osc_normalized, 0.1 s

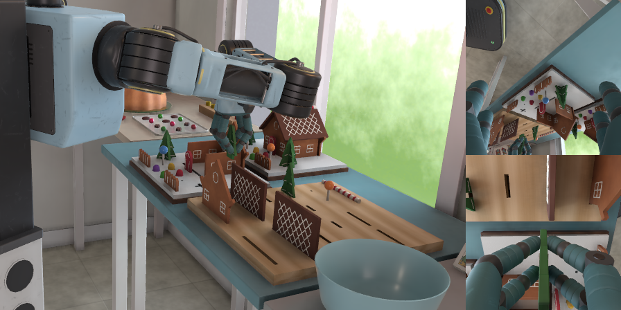R 475 -156 960, 0 -1 -100, -86 50 0, 2, tips 19 -9 131, 19 9 131, -19 8 131, -19 -10 130. L 468 328 1044, 10 -43 -90, 98 22 1, 112, tips 19 66 131, 19 -66 131, -19 -66 131, -19 66 131. Base. Camera -704 -878 1352, 82 50 -29, 53 -84 6

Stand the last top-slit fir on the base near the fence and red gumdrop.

[-0.015, 0.096, -0.090, 0.000, 0.000, 0.000, 1.00, 0.000, 0.000, 0.000, 0.000, 0.000, 0.000, 0.000, 0.000, 0.000, 0.000, 0.000, 0.000, 0.000, 0.000, 0.000, 0.000, 0.000, 0.000, -1.00, 0.000, 0.000, 0.000, 0.000, 0.000, 0.000, 0.000, 0.000, 0.000, 0.000, 0.000, 0.000, 0.000, 0.000, 0.000]
